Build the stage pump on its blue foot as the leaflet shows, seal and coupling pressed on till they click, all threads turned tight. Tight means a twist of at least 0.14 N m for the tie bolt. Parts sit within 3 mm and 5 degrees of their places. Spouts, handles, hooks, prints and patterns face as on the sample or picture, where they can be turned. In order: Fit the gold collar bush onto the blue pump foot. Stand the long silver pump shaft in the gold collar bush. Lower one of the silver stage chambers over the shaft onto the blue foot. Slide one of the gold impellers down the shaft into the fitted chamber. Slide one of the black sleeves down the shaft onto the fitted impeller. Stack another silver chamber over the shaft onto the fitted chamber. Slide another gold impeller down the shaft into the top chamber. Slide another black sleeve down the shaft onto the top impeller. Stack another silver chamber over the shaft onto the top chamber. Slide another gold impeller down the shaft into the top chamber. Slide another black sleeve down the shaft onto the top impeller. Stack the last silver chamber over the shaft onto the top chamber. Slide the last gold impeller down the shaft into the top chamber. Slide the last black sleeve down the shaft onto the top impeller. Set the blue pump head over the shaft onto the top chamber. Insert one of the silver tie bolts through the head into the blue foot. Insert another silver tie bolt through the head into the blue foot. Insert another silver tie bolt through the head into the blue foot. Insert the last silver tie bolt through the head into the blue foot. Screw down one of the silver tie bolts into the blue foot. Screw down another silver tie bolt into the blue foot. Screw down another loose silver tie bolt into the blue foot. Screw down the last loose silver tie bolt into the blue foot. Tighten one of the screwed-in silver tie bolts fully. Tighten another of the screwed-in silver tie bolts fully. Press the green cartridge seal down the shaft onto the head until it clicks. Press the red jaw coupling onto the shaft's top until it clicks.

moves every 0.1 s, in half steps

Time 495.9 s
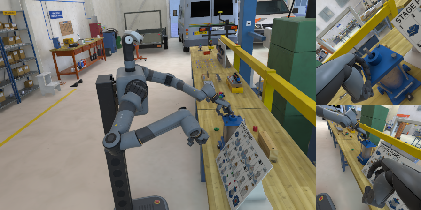C522 R537663509476591535583500556010t517528607i526565608m506544575r487540567e442639479 L603677613508600499403508521005t515470607i525441609m506456573r487460565e511628683

Lt501502500m500500501r500500501
hold
L500500500498494499500t501500500m500500502r500500501
L500500500500456500500t501500500m500500501r500500501
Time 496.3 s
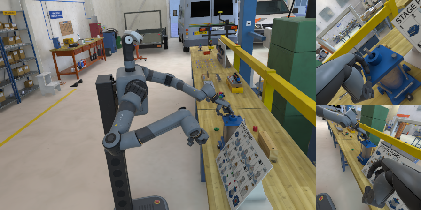C522 R537663509476591535583500556010t517528607i526565608m506544575r487540567e442639479 L603677613508600499402508520010t516472607i526436609m506456574r487460566e511628683

L498500499500416500500
L498498496500398500500e526524420
L496498495500394500500t501497500i500503500
L497500498503394499500t500495500i499505500
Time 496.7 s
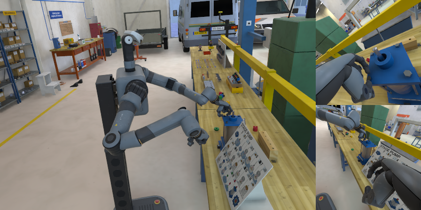C522 R536663509476591535583500556010t517528607i526565608m506544575r487540567e442639479 L602677613506600503412507454009t517472607i526436609m506456575r487460566e515633668

L497502501503402499500
L499500502503440499500i500505500
L500498500503482499500i500505500e506490478
L499500502500504500500t500499500
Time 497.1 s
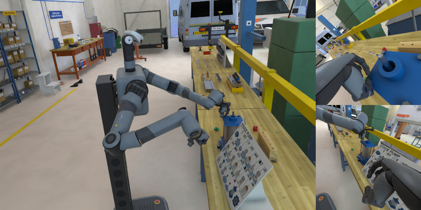C522 R537663508476591535583500556010t517528607i526565608m506544575r487540567e442639479 L602678613505600507441508420002t517467607i525442609m506456575r487460566e518633653

L498500503500514500500t501499499i500503498
L501500503500544500500m500500498r500500499
L503502502500578500500t500496499i499505498r500500498
L503502502500596500500t500495498m500500497e476492604
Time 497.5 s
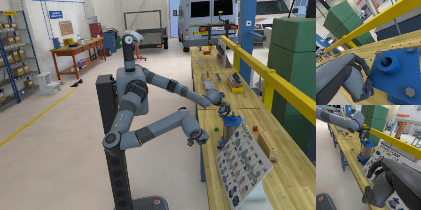C522 R537663509476591535583500556010t517528607i526565608m506544575r487540567e442639479 L602677613506600505419508442002t517468607i525443609m506456573r487460566e516634663

L503502502500600500500t501496499i500504499m500500499
L503502502499600502500t501499499i500501499m500500501r500500501
L502502501500594500500t500501500i500499499e478474570
L502500501498562499500t500502500i500498499
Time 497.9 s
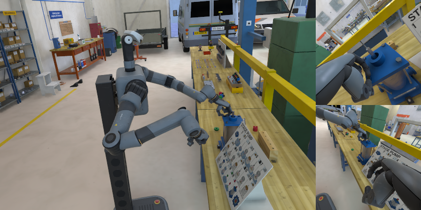C522 R536663509477591535583500556010t517528607i526565608m506544575r487540567e442639479 L603677613508600500401508510002t518468607i525443609m506456573r487460565e512629681

L499498502498518499500t500503500i500497500
L497498501500462500500t500503500i500497500
L496498500500416500500t500504500i501494500
L498498496500396500500t500501500m500500501r500500501e527522418
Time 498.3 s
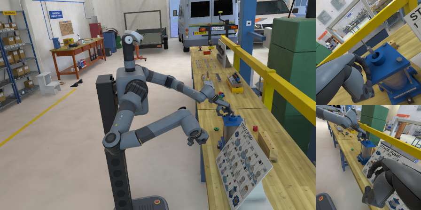C522 R537663509476591535583500556010t517528607i526565608m506544575r487540567e442639479 L602677613507600501401508490007t518472607i525439608m506456573r487460566e512631678

L498500496500394500500t500497500i500503500
L498500499501396498500i500504500m500500501
L497502501503404499500t500496500
L497500501503440499500t500496500i500504500
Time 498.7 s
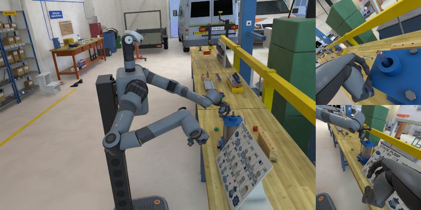C522 R537663509476591535583500556010t517528607i526565608m506544575r487540567e442638479 L602678613505600505434507426004t518469607i525441608m506456574r487460567e517634656

L498498499503480499500t500502500i500502500
L499500502500502500500t500498499i500504499m500500499r500500499
L499500502500514500500i500503498m500500498r500500498
L502500501500546500500t501495499i500504498m500500497r500500497e493498556
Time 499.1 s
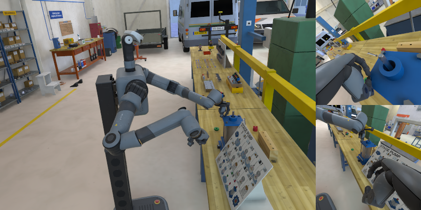C522 R537663509476591535583500556010t517528607i526565608m506544575r487540567e442638479 L602677613505600506437508423002t518468607i525443609m506456574r487459566e518634654

L503500502500578500500t500495498i499505497
L503502502500594500500t501494498i500506497m500500498r500500498
L503502502500600500500t501495498i500505498e476484597
L503502502500600500500t501498499i500502499m500500501r500500501
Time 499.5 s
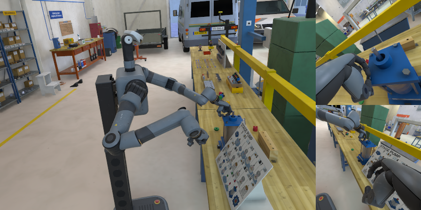C522 R536663509477591535583500556010t517528607i526565608m506544575r487540567e442638479 L602677613508600502403508476002t517468607i525443609m506456571r487459563e514632674

L503502502500592500500t500501500i500499500m500500501r500500501
L502500501500560500500t500502500i500498500
L499498502498520499500t499503500i500497500
L497498501497464501500t500503500i501496500
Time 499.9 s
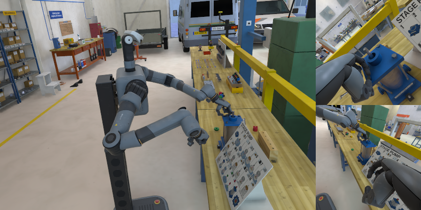C522 R537663509476591535583500556010t517528607i526565608m506544575r487540567e442639479 L603677613508600499402508519005t517470607i525441609m506456572r487459564e511629683

L497498501499416502500t500503500i501495500m500500502r500500501e518522446
L496500495500396500500t500501501r500500502
L498498496501394498500t500498501i500503500m500500503r500500503
L499500497503394499500t500496500r500500502e528506389
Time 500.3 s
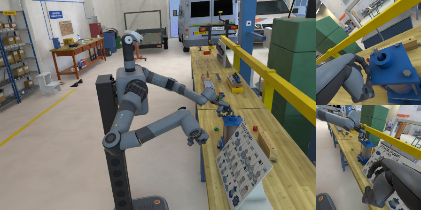C522 R536663509477591535583500556010t517528607i526565608m506544575r487540567e442639479 L602677613507600503412507454008t517471608i525437609m506456574r487460566e515634668

L500500500503402499500t500495500m500500501
L497500501503440499500t500496500i500505500
L497500501502482501500t500502500i500502500
L498500503500502500500t501498498i500504498m500500499r500500499
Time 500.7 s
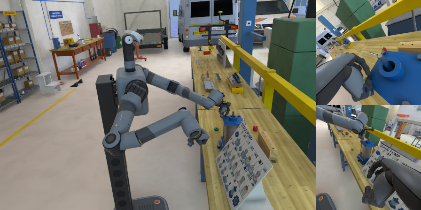C522 R537663508476591535583500556010t517528607i526565608m506544575r487540567e442638479 L602677613505600507441508420002t517468608i525442609m506456575r487460567e518633653

L499500502500514500500m500500497r500500498
L502500501500546500500t501494498i500505497r500500497
L504500500500578500500i499506497m500500497r500500497e483498592
L503502502500596500500t500494498
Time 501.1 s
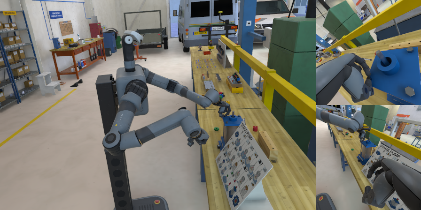C522 R537663509476591535583500556010t517528607i526565608m506544575r487540567e442639479 L602677613506600505419508443001t518468607i525443608m506456572r487459564e516633663

L502502504500600500500i500505498
L502502504499598502500t500499499i500501499m500500501r500500501e474478584
L503502502500592500500t500501500i500499500
L501500503498560499500t500502500i500498500
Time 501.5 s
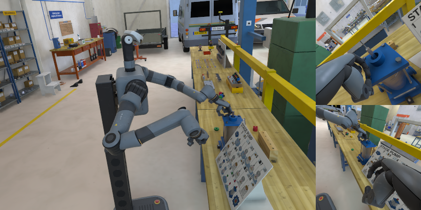C522 R536663509477591535583500556010t517528607i526565608m506544575r487540567e442638479 L603678613508600501401508510002t518468607i525444608m506456572r487460564e512629681

L499498502498518499500t500503500i500497500
L497498501499462502500t500503500i500496500
L497498498500418500500t500504500i501494500m500500501r500500501e517522447
L497500498500398500500t500502501m500500502r500500502
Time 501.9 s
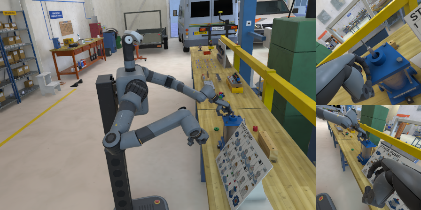C522 R537663509476591535583500556010t517528607i526565608m506544575r487540567e442638479 L602677613507600501401507491007t517471607i525439608m506456572r487459564e512631678

L498500496501394498500t500498501i500503501m500500503r500500502
L498500499501394498500t500496501i500504501m500500502e529506390
L498500499501402498500t500495500i500504500
L499500502503440499500t500496500i500505500
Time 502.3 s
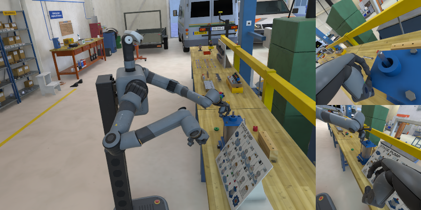C522 R537663509476591535583500556010t517528607i526565608m506544575r487540567e442638479 L602677613506600505434507425004t517469608i525441609m506456575r487459566e518633656

L497500501502482501500
L498498503502502501500t500498500
L499500502500512500500t500498498i500503497m500500499
L502502501500544500500m500500498r500500499
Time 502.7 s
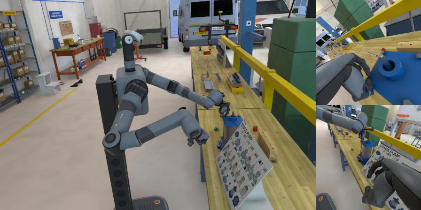C522 R537663509476591535583500556010t517528607i526565608m506544575r487540567e442638479 L602677613505600506437508423001t518467608i525443609m506456575r487459566e518633654

L503502502500578500500t500496498i499505497m500500497r500500498e483500592
L503500502500596500500
L503500502500600500500t501496499i500504499
L502502501500600500500t500499499i500501499m500500501r500500501e473478586
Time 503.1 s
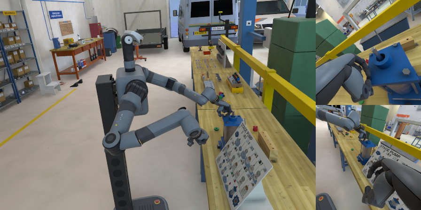C522 R536663509477591535583500556010t517528607i526565608m506544575r487540567e442639479 L603677613507600503403508476001t517468607i525444609m506456572r487459564e514632674

L502500501500592500500t500500499i500499500
L502500501497560501500t500501500i500498500
L499498502497526501500t500503500i500497500
Lt500503500i500497499
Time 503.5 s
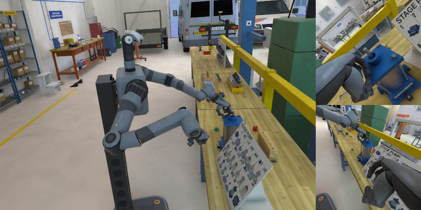C522 R537663509476591535583500556010t517528607i526565608m506544575r487540567e442638479 L603677613508600499403508521003t517468607i525442609m506456573r487459566e511628683

Lt500504500i501494500m500500501
Lr500500501
Lt500501501m500500501
L500500500500492500500m500500501
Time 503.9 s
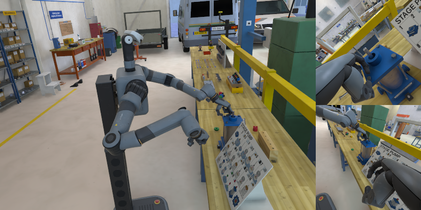C522 R537663509476591535583500556010t517528607i526565608m506544575r487540567e442638479 L603677613508600499403508521009t517472607i525436609m506456574r487459566e511628683

L498500499500456500500
L497500501500416500500e518524446
L497500498501398498500
L498498496501394498500t501497500i500502500
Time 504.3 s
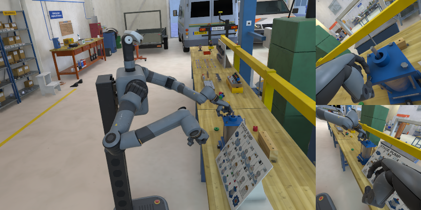C522 R536663509476591535583500556010t517528607i526565608m506544575r487540567e442639479 L602677613507600502404507471009t517472608i526436609m506456575r487459566e514632673

L498500496503394499500t501495500i500505500e529508387
L498502499502404501500
L497500501503442499500t500497500i500505500
L497500501503482499500t500503500i500505500
